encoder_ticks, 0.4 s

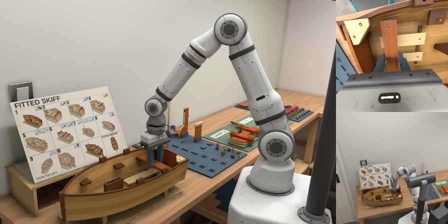R joints -5 22 124 0 35 29, 483 35 130, 0 0 -100, 41 91 0, 38. Torso joints 528. Camera 46 1097 698, 33 -89 -30, -93 -36 4
1994,2295,3454,2050,2444,2376,38,528

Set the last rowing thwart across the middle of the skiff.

1994,2291,3454,2050,2448,2376,45,528
